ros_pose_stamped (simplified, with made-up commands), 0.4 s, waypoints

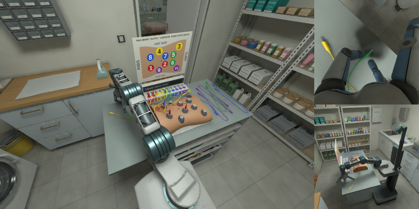R 743 131 915, 0 0 -100, -8 -100 0, 20, tips 0 -20 158, 124 0 138, 0 19 157, -124 0 138. Base. Camera 15 132 1570, 65 -27 -71, -38 -93 0
pose: {position: {x: 0.7431, y: 0.1306, z: 0.9147}, orientation: {x: 0.999, y: -0.040, z: -0.001, w: 0.002}}
gripper: {position: 0.0196}
thumb: {thumb_x: 0.0000, thumb_y: -0.0197, thumb_z: 0.1578}
index: {index_x: 0.1242, index_y: 0.0000, index_z: 0.1379}
middle: {middle_x: 0.0000, middle_y: 0.0189, middle_z: 0.1574}
ring: {ring_x: -0.1245, ring_y: 0.0000, ring_z: 0.1377}
base: {forward: 0.0000, left: 0.0000, turn_left: 0.000}

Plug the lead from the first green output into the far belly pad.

pose: {position: {x: 0.7442, y: 0.1310, z: 0.8957}, orientation: {x: 0.999, y: -0.040, z: 0.001, w: 0.001}}
gripper: {position: 0.0194}
thumb: {thumb_x: 0.0000, thumb_y: -0.0200, thumb_z: 0.1581}
index: {index_x: 0.1236, index_y: 0.0000, index_z: 0.1386}
middle: {middle_x: 0.0000, middle_y: 0.0188, middle_z: 0.1574}
ring: {ring_x: -0.1244, ring_y: 0.0000, ring_z: 0.1379}
